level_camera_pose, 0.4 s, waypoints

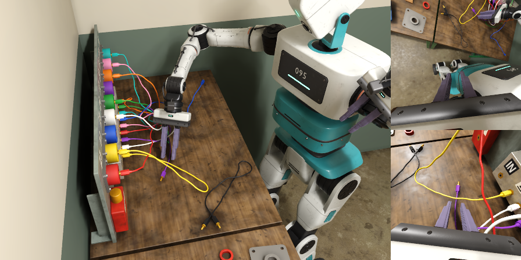R -100 918 922, -11 86 -49, -98 0 22, 28. L 421 614 742, -23 91 34, -48 -41 77, 28. Base. Camera 953, 0 65 76, 100 0 0
R475729480489586451402500522028 L605653436477591534452459577028 B500500500

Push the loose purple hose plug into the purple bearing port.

R473733474489586451402500522028 L605653436477591534452459578029
